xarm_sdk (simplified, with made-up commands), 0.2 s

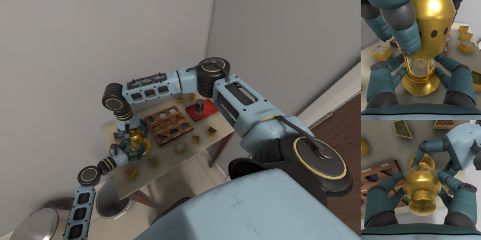R 477 -33 123, 0 0 -100, 28 96 0, 67, tips 19 -42 131, 19 42 131, -19 42 131, -19 -42 131. L 476 -24 48, 34 -90 -28, -94 -35 0, 44, tips 19 30 130, 19 -30 131, -19 -38 131, -19 38 131. Base. Head -33 50. Camera 118 -42 591, 53 -35 -77, -54 -84 0
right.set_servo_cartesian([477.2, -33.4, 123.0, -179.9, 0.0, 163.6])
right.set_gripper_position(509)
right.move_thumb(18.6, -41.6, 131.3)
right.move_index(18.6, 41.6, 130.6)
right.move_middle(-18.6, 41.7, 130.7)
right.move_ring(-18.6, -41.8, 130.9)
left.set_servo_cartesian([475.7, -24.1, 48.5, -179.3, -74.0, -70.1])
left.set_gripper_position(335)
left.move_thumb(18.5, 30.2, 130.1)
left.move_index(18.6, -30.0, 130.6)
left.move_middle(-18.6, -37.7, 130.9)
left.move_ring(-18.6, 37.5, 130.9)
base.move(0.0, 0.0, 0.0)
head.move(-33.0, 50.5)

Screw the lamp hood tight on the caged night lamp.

right.set_servo_cartesian([477.4, -32.8, 123.5, -179.9, 0.0, 196.1])
right.set_gripper_position(510)
right.move_thumb(18.6, -41.5, 131.4)
right.move_index(18.6, 41.5, 130.6)
right.move_middle(-18.6, 41.5, 130.7)
right.move_ring(-18.6, -42.1, 130.9)
left.set_servo_cartesian([475.7, -23.7, 48.3, -179.5, -74.4, -69.9])
left.set_gripper_position(224)
left.move_thumb(18.4, 7.3, 122.8)
left.move_index(18.6, 5.7, 116.0)
left.move_middle(-18.6, 6.1, 115.0)
left.move_ring(-18.6, -6.4, 115.2)
base.move(-0.1, -0.2, 0.0)
